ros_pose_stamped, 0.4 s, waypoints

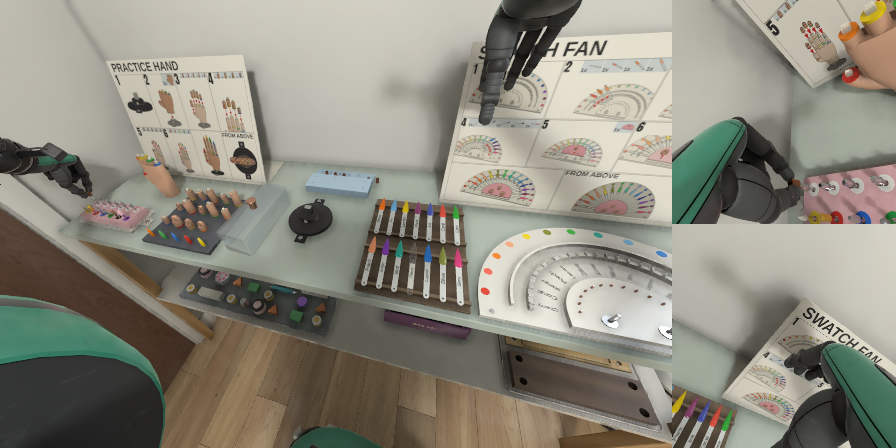R 602 4 257, 0 0 -100, 100 0 0, 96, tips 15 -12 123, 21 106 124, 4 106 125, -13 107 122, -28 104 102. L 368 862 71, -2 20 -98, -85 -53 -8, 0, tips 15 -36 125, 16 -56 125, 6 -44 70, -10 -41 62, -22 -39 56. Camera 182 37 402, 61 35 -71, 40 -91 -10
right_pose: {position: {x: 0.6017, y: 0.0041, z: 0.2567}, orientation: {x: -0.707, y: -0.707, z: 0.000, w: 0.000}}
right_gripper: {position: 0.0960}
right_thumb: {thumb_x: 0.0150, thumb_y: -0.0120, thumb_z: 0.1231}
right_index: {index_x: 0.0211, index_y: 0.1056, index_z: 0.1242}
right_middle: {middle_x: 0.0040, middle_y: 0.1063, middle_z: 0.1253}
right_ring: {ring_x: -0.0125, ring_y: 0.1067, ring_z: 0.1216}
right_little: {little_x: -0.0281, little_y: 0.1043, little_z: 0.1022}
left_pose: {position: {x: 0.3679, y: 0.8623, z: 0.0710}, orientation: {x: -0.872, y: 0.479, z: 0.058, w: 0.080}}
left_gripper: {position: 0.0000}
left_thumb: {thumb_x: 0.0152, thumb_y: -0.0363, thumb_z: 0.1245}
left_index: {index_x: 0.0165, index_y: -0.0559, index_z: 0.1255}
left_middle: {middle_x: 0.0063, middle_y: -0.0440, middle_z: 0.0696}
left_ring: {ring_x: -0.0098, ring_y: -0.0412, ring_z: 0.0617}
left_little: {little_x: -0.0217, little_y: -0.0392, little_z: 0.0564}

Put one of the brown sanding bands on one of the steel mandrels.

right_pose: {position: {x: 0.6021, y: 0.0037, z: 0.2563}, orientation: {x: -0.707, y: -0.707, z: 0.000, w: 0.000}}
left_pose: {position: {x: 0.3661, y: 0.8615, z: 0.0670}, orientation: {x: -0.872, y: 0.479, z: 0.058, w: 0.080}}
left_thumb: {thumb_x: 0.0157, thumb_y: -0.0400, thumb_z: 0.1235}
left_index: {index_x: 0.0170, index_y: -0.0523, index_z: 0.1244}
left_middle: {middle_x: 0.0063, middle_y: -0.0439, middle_z: 0.0700}
left_ring: {ring_x: -0.0098, ring_y: -0.0413, ring_z: 0.0615}
left_little: {little_x: -0.0214, little_y: -0.0392, little_z: 0.0569}
